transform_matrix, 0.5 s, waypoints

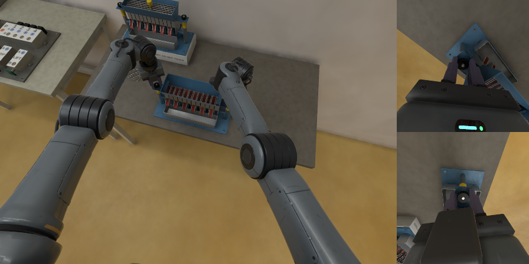R 647 -64 169, 0 0 -100, -99 -16 0, 32. L 685 284 170, 0 0 -100, 48 -88 0, 26. Base. Camera 215 9 866, 36 6 -93, 16 -99 0
right matrix: 0.157 -0.988 -0.001 0.647 -0.988 -0.157 -0.001 -0.064 0.001 0.002 -1.000 0.169; gripper: 0.032
left matrix: 0.880 0.476 -0.002 0.685 0.476 -0.880 -0.002 0.284 -0.003 0.001 -1.000 0.170; gripper: 0.026
base: 0.000 0.000 0.000

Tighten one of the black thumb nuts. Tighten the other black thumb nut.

right matrix: 0.543 -0.839 -0.002 0.647 -0.839 -0.543 -0.002 -0.064 0.001 0.002 -1.000 0.169; gripper: 0.035
left matrix: 0.614 0.789 -0.001 0.685 0.789 -0.614 -0.003 0.285 -0.003 0.001 -1.000 0.169; gripper: 0.041
